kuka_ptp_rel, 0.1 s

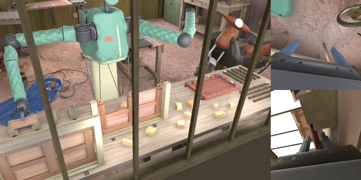R joints 80 105 -127 99 -95 -46 89, 511 -856 47, 100 -8 0, 0 0 -100, 37. L joints 87 15 80 124 86 101 41, 247 766 284, 0 0 -100, 0 100 0, 110. Torso joints 665. Base. Camera 1906 -812 1038, -73 43 -54, 51 86 0

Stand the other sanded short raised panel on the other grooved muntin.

R: GRIP(0.5)
